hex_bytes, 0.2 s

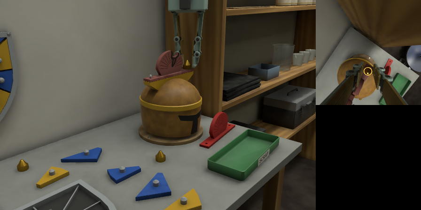R 100 182 1036, 0 100 0, 96 0 -29, 33. Camera 420, -1 32 95, 100 3 0

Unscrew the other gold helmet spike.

7F88268028057FFBDECF7
